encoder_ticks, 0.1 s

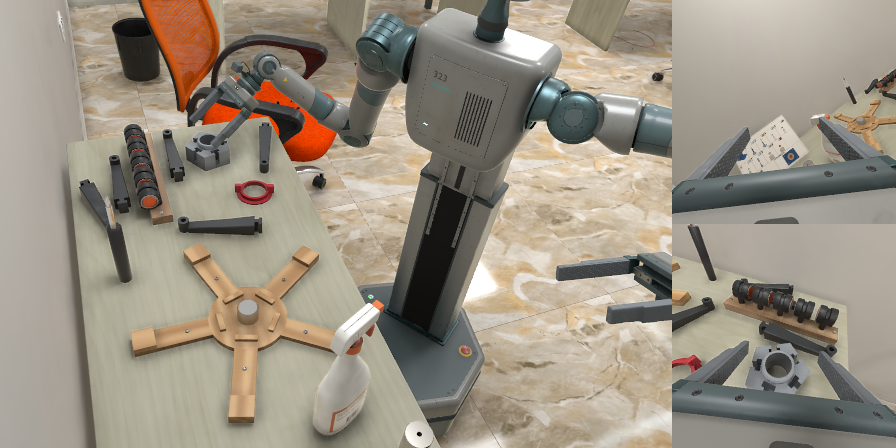R joints -23 12 77 126 -121 81 -27, 257 -674 97, 74 -28 -62, -35 -94 0, 128. L joints 27 103 -33 115 17 30 -127, 562 405 466, 68 -73 -7, -69 -60 -41, 128. Torso joints 830. Base. Camera 1264 358 1092, -64 -35 -68, -56 82 9
1784,2187,2921,3478,670,2974,1746,128,2357,3219,1667,3351,2243,2392,600,128,830,0,0,2048

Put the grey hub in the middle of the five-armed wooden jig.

1785,2180,2917,3471,667,2966,1735,128,2357,3219,1668,3351,2243,2392,600,128,830,0,0,2048
